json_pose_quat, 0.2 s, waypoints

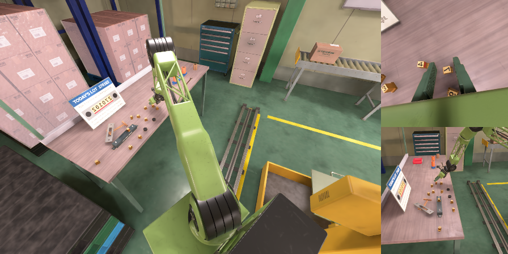R 1067 -255 45, 68 13 -72, 19 -98 0, 38. Base. Camera 3 145 886, 53 -42 -73, -62 -78 0
{"arm": {"position": [1.067, -0.255, 0.045], "rotation": [0.037, -0.924, -0.086, -0.372], "gripper": 0.038}, "base": [0.000, 0.000, 0.000]}

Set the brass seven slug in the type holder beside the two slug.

{"arm": {"position": [1.072, -0.254, 0.026], "rotation": [0.038, -0.923, -0.090, -0.372]}}
